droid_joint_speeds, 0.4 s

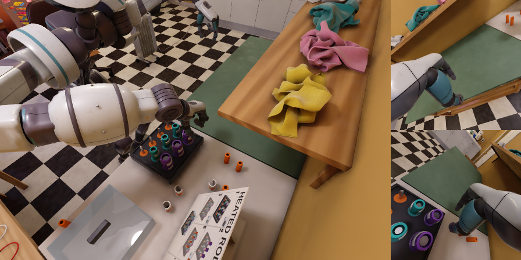R joints -31 133 64 109 115 -40 -37, 716 -81 144, 17 -1 -99, 11 99 0, 26, tips 21 26 153, 22 90 155, 9 54 92. L joints 135 104 -78 138 84 -76 35, 490 447 240, 0 0 -100, -100 0 0, 34, tips 21 -21 153, 21 -95 155, 9 -54 93. Torso joints 291. Base. Camera 960 -480 722, -33 53 -78, 87 50 -3

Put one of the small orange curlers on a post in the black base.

[0.38, 0.33, -0.54, -0.09, -0.75, 0.34, 1.92, 0.79, 0.000, 0.000, 0.000, 0.000, 0.000, 0.000, 0.000, 0.000, 0.000, 0.00, 0.00, 0.00, 0.00, 0.00, 0.00, 0.00, 0.72, 0.000, 0.000, 0.000, 0.000, 0.000, 0.000, 0.000, 0.000, 0.000, 0.000, 0.000, 0.000, 0.000]
